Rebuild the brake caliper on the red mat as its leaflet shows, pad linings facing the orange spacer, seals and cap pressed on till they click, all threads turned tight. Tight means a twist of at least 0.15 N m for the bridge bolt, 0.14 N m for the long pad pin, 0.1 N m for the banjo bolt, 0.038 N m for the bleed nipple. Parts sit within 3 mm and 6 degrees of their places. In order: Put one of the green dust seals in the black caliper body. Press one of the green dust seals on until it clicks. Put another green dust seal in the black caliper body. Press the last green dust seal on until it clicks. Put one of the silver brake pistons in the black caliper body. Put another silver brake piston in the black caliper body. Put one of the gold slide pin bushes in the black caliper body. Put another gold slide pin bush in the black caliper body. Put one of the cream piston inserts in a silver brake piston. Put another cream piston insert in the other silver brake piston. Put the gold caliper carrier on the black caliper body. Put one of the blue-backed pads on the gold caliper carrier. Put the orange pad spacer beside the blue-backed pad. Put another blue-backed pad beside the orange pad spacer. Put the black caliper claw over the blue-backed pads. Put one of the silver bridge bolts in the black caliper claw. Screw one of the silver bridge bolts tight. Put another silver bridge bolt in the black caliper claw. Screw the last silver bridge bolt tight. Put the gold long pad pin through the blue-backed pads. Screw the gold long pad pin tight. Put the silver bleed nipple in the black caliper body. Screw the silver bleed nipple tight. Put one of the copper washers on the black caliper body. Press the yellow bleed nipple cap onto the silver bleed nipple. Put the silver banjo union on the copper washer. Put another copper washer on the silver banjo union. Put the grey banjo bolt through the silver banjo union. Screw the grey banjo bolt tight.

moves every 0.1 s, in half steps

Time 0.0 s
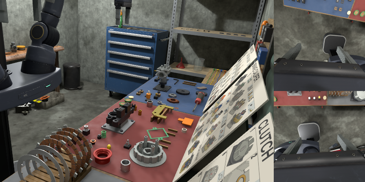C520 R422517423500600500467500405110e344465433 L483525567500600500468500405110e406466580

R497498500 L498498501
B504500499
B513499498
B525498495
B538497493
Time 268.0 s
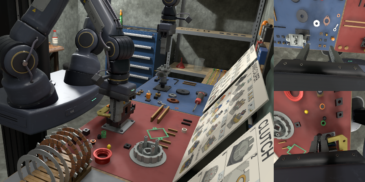C520 R489589426500600500415500553008e448475463 L535549523500600500460500408060e466465551

hold
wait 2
R497500500500500500510
R497500500500500500506
hold
hold
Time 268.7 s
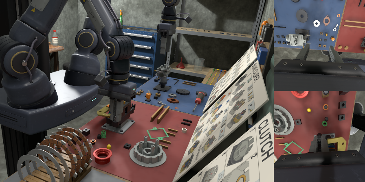C520 R489589426500600500409500542014e447475462 L535549523500600500460500408060e466465551

R497496500
R499480498
R499466498
R497460500
R497464500
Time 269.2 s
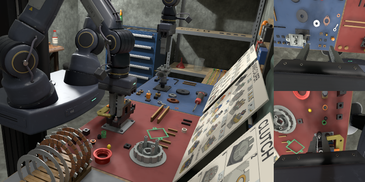C520 R489585426500600500409500542014e443473463 L535549523500600500460500408060e466465551

R497478500
hold
hold
hold
R490488490500492500510
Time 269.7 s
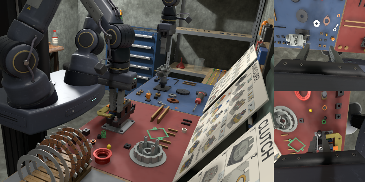C520 R489581426500600500409500541014e441472463 L535549523500600500460500408060e466466551

R477480477500480500500
R456498455500458500500
R439526437500440500500
R438550436500440500500
R447564444500448500500
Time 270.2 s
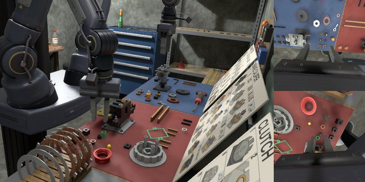C520 R477586412500600500400500499024e439466447 L535549523500600500460500408060e466466551

R467560467500468500500
R484548487500486500500
R493526497
hold
hold
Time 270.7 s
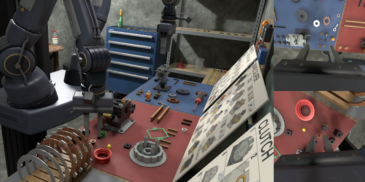C520 R474595409500600500401500489024e446468437 L535549523500600500460500408060e466465551

R500514500
R500528500
R499526498
R497514500
R497508500
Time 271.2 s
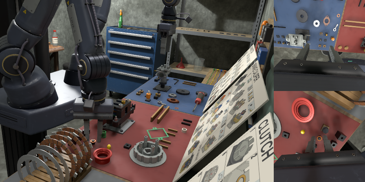C520 R474600409500600500401500489024e450471435 L535549523500600500460500408060e466465551

R498506501
R497504500
R497502500
hold
R500498500500500500497
R499498498500500500496
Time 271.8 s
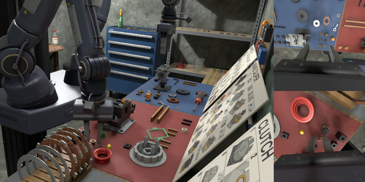C520 R474601409500600500401500489024e451471434 L535549523500600500460500408060e466465551

hold
R497500500
R498500501500500500497
hold
R497498500499500498497
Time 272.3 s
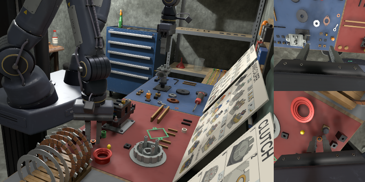C520 R474601409500600500401500489018e452472434 L535549523500600500460500408060e466465551

R497498500
hold
hold
R497472500
R500440503500502500500
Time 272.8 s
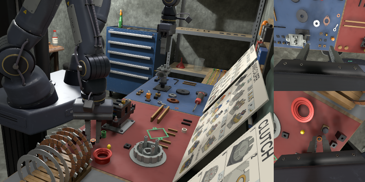C520 R474600409500600500401500489016e449470435 L535549523500600500460500408060e466466551

R511412519502506499500e430470561
R523402540500514500500e426478576
R542412568500524500500e442492584
R553440587501530502500e472510585
R563462600501534502500
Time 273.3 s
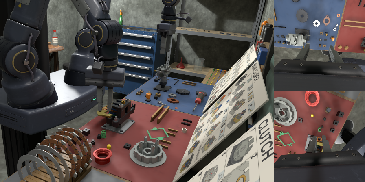C520 R481578420501600500400501502016e433466455 L535549523500600500460500408060e466465551

R564480606500536500500
R567492610500538500500
R562504606502536499500
R548530583502528499500
R533556558502520499500
